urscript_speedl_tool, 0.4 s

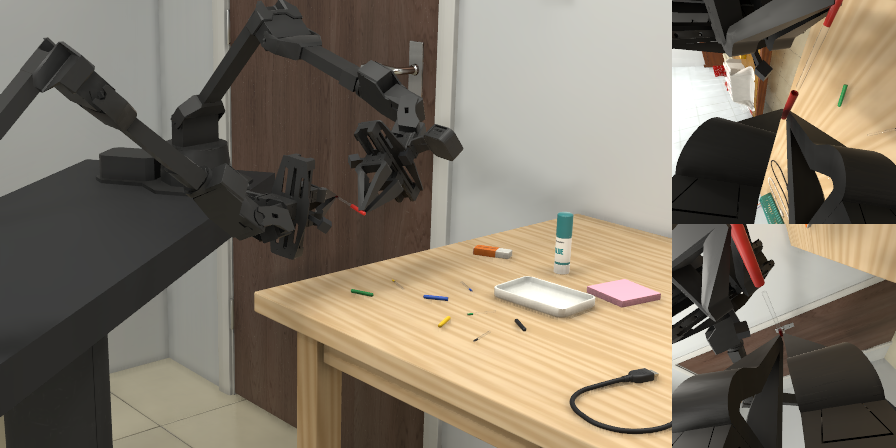R -8 417 1646, 53 3 85, -13 99 4, 2. L 51 417 1593, -35 57 -75, 48 79 38, 5. Camera 548, 0 27 96, 100 -1 0

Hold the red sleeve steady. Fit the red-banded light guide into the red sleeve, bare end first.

speedl(in_tool([0.000, 0.000, 0.000, 0.00, 0.00, 0.00]), a=5) # right
rq_move(255) # right
speedl(in_tool([0.000, -0.001, 0.000, 0.00, 0.00, 0.00]), a=5) # left
rq_move(251) # left
